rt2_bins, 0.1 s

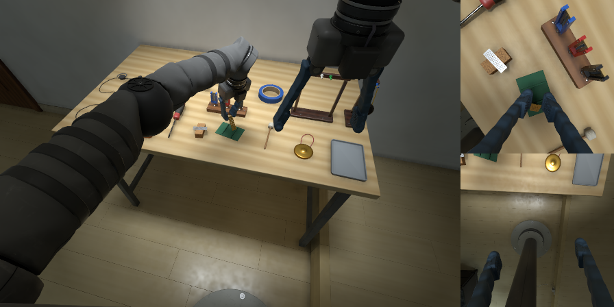R 389 -147 366, 0 0 -100, 0 -100 0, 124. L 722 22 88, 18 13 -98, 59 -80 0, 17. Camera 96 2 640, 62 2 -78, 3 -100 0

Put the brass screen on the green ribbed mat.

0 128 128 128 128 128 128 0 128 128 128 128 128 128 232
